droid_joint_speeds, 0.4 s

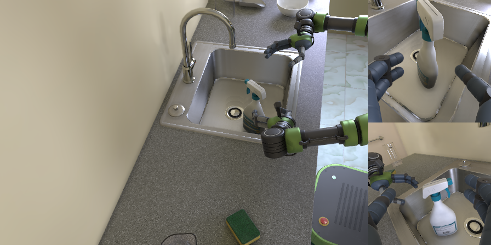R joints 6 3 77 87 -108 3, 508 -31 1071, 45 88 -14, 87 -47 -17, 100, tips 0 -59 146, 12 58 147, -12 58 147. L joints 22 0 78 63 -109 -5, 488 156 971, 56 -70 -45, -78 -62 -2, 75, tips 0 46 146, 12 -45 147, -12 -46 147. Torso joints 816. Camera 323 1001 1954, 34 -54 -77, -90 -42 -10

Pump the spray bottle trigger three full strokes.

[0.00, 0.00, 0.00, 0.00, 0.00, 0.00, 0.20, 0.000, 0.000, 0.000, 0.000, 0.000, 0.000, 0.000, 0.000, 0.000, 0.00, 0.00, 0.00, 0.00, 0.00, 0.00, 0.41, 0.000, 0.000, 0.000, 0.000, 0.000, 0.000, 0.000, 0.000, 0.000, 0.000]
